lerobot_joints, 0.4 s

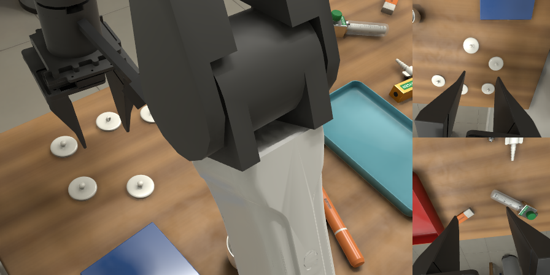R joints 2 27 73 82 93 3, 397 -295 116, -4 -6 -100, 1 100 -6, 75. L joints 2 33 68 85 89 -6, 407 292 98, -11 -2 -99, 14 99 -3, 48. Camera 100 438 494, 45 -45 -77, -62 -78 10
{"right_j1.pos": 2.0, "right_j2.pos": 26.7, "right_j3.pos": 73.0, "right_j4.pos": 82.4, "right_j5.pos": 93.1, "right_j6.pos": 2.5, "right_grip.pos": 100, "left_j1.pos": 1.6, "left_j2.pos": 33.3, "left_j3.pos": 68.1, "left_j4.pos": 84.7, "left_j5.pos": 88.9, "left_j6.pos": -6.5, "left_grip.pos": 64}

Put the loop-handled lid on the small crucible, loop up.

{"right_j1.pos": 2.0, "right_j2.pos": 26.7, "right_j3.pos": 73.0, "right_j4.pos": 82.4, "right_j5.pos": 93.1, "right_j6.pos": 2.5, "right_grip.pos": 100, "left_j1.pos": 7.6, "left_j2.pos": 40.3, "left_j3.pos": 60.5, "left_j4.pos": 83.6, "left_j5.pos": 90.6, "left_j6.pos": -30.3, "left_grip.pos": 28}
